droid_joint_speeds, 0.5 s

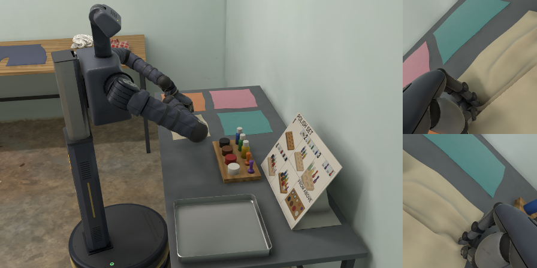R joints 57 22 -92 117 19 -99 101, 427 -23 15, 0 1 -100, 99 -16 0, 0, tips 14 37 122, 24 47 125, 7 53 122, -10 41 58, -21 40 53. L joints 59 57 -89 119 31 -52 58, 470 173 15, 0 -1 -100, -93 37 -1, 0, tips 16 -44 120, 25 -54 125, 5 -54 121, -9 -41 58, -21 -40 52. Torso joints 669. Base. Camera -227 -1709 1070, 33 80 -50, 92 -39 -1

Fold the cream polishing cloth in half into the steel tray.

[0.00, 0.00, 0.00, 0.00, 0.00, 0.00, 0.00, 1.00, 0.001, 0.005, -0.003, 0.000, 0.000, 0.000, 0.000, -0.006, -0.001, -0.002, 0.004, -0.004, -0.001, 0.002, -0.002, 0.00, 0.00, 0.00, 0.01, 0.00, -0.01, 0.00, 1.00, 0.001, -0.010, -0.005, -0.005, 0.008, -0.002, -0.001, 0.008, -0.002, -0.001, -0.003, -0.003, 0.000, 0.000, 0.000, 0.000, 0.000, 0.000, 0.000]
